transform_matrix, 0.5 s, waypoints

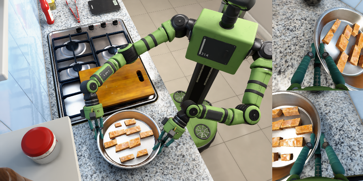R 714 -332 950, 61 51 -61, 79 -45 41, 16. L 649 -71 947, 78 -28 -56, 9 -84 53, 13. Camera 981 -20 1867, -51 -25 -82, -44 90 1
right matrix: 0.063 0.791 0.608 0.714 0.734 -0.450 0.509 -0.332 0.677 0.414 -0.609 0.950; gripper: 0.016
left matrix: 0.622 0.088 0.778 0.649 0.463 -0.842 -0.275 -0.071 0.631 0.532 -0.565 0.947; gripper: 0.013

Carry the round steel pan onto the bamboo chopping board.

right matrix: 0.119 0.811 0.572 0.714 0.766 -0.441 0.466 -0.337 0.631 0.383 -0.674 1.000; gripper: 0.000
left matrix: 0.671 0.132 0.729 0.646 0.479 -0.828 -0.291 -0.067 0.566 0.545 -0.619 0.996; gripper: 0.000
